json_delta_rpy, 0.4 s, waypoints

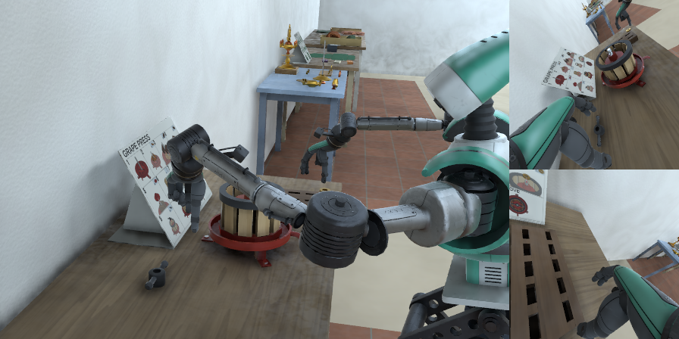R 559 -454 95, 5 6 -100, 86 -51 1, 80, tips 15 0 124, 24 95 125, 6 94 125, -10 40 66, -21 39 59. L 587 279 212, 0 -1 -100, -55 84 -1, 82, tips 15 1 124, 24 -96 125, 6 -95 125, -10 -40 66, -21 -39 60. Base. Camera 16 1242 697, 39 -87 -32, -91 -42 4

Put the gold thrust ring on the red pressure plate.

{"right": {"position": {"x": -4.5, "y": -112.9, "z": -44.4}, "rotation": {"roll": -3.8, "pitch": 2.1, "yaw": -3.9}, "grip": 0.84, "thumb": {"thumb_x": -0.1, "thumb_y": -0.1, "thumb_z": 0.4}, "middle": {"middle_x": 0.0, "middle_y": 0.2, "middle_z": 0.0}, "ring": {"ring_x": 0.0, "ring_y": 0.1, "ring_z": 0.3}, "little": {"little_x": 0.8, "little_y": 0.4, "little_z": -0.7}}, "left": {"position": {"x": 0.2, "y": 1.2, "z": 0.1}, "rotation": {"roll": 0.4, "pitch": 0.3, "yaw": -0.3}, "grip": 0.86, "thumb": {"thumb_x": 0.6, "thumb_y": 0.7, "thumb_z": 0.0}, "index": {"index_x": -0.4, "index_y": 0.4, "index_z": -0.1}, "ring": {"ring_x": 0.0, "ring_y": 0.0, "ring_z": 0.2}, "little": {"little_x": 0.3, "little_y": 0.0, "little_z": 0.0}}, "base": {"forward": 0.1, "left": -0.1, "turn_left": 0.0}}
